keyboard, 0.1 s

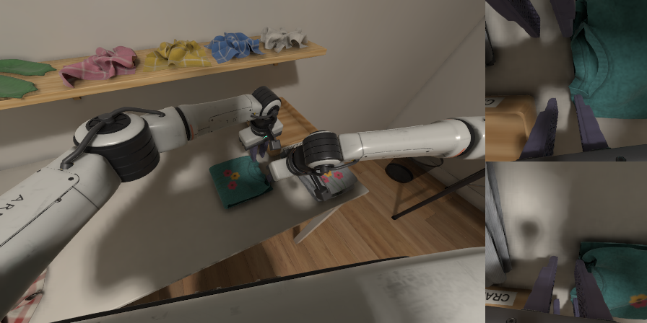R 110 464 310, -16 91 38, -94 -2 -34, 26. L 57 467 409, 1 98 20, -88 11 -45, 26. Base. Head -9 51. Camera 1278, 0 78 63, 100 0 0

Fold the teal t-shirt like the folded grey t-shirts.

R> d4 r6 w1 z6 L> d3 r6 w1 z6
